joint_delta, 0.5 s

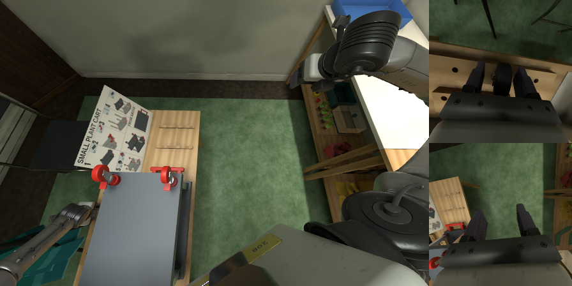R joints 44 86 -25 138 -103 100 76, 369 -417 529, 37 -21 -91, -49 -87 0, 58. L joints 63 56 -119 74 54 -38 -70, 455 533 58, 17 29 -94, 87 -49 1, 56. Torso joints 506. Base. Head -29 69. Camera 209 -27 869, 32 -17 -93, -48 -88 0

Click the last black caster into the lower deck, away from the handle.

L500498500497503500498444 B500500500
